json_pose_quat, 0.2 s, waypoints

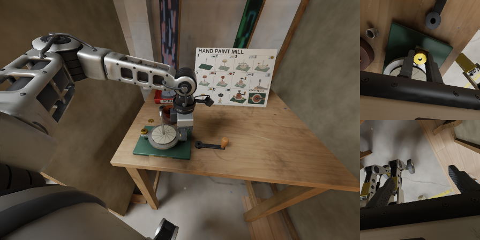R 269 -380 156, 0 0 -100, 0 -100 0, 110. L 399 152 63, -1 0 -100, -89 -46 1, 23. Base. Head 25 42. Camera 116 35 412, 67 31 -67, 42 -91 0
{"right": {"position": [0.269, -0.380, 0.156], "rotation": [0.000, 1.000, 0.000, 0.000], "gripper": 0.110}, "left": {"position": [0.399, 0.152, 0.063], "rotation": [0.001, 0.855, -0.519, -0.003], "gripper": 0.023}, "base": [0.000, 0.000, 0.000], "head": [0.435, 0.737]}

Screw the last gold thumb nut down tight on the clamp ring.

{"right": {"position": [0.269, -0.380, 0.155]}, "left": {"position": [0.398, 0.151, 0.063], "rotation": [0.000, 0.701, -0.713, -0.003], "gripper": 0.011}, "head": [0.434, 0.736]}
